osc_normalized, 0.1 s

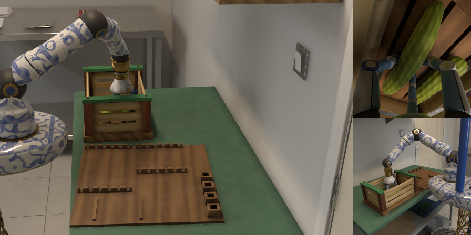R 442 327 48, 1 0 -100, -100 -1 -1, 45, tips 0 -37 147, 23 14 145, -24 15 145. Base. Camera 333 -1626 956, 15 89 -43, 99 -16 2

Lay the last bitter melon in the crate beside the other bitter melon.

[0.000, 0.000, 0.000, 0.000, 0.000, 0.000, 0.39, 0.000, -0.044, 0.013, 0.012, 0.021, 0.006, -0.012, 0.027, 0.006, 0.000, 0.000, 0.000]
